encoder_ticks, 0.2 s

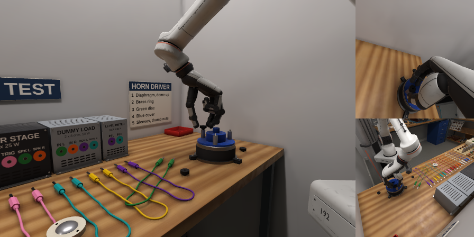R joints 44 29 90 -63 98 99, 356 -470 919, 0 -1 -100, -95 -30 0, 32, tips 22 40 176, 34 93 178, 9 93 178, -14 59 90, -31 56 79. Torso joints 465. Base. Camera 422 260 1038, 4 -99 -14, -100 -4 0
2553,2377,3075,1335,3165,3180,32,22,40,176,34,93,178,9,93,178,-14,59,90,-31,56,79,465,0,0,2048

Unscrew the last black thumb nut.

2592,2486,2906,1344,3410,3251,32,22,40,176,34,92,178,9,93,178,-14,59,93,-30,56,81,465,0,0,2048
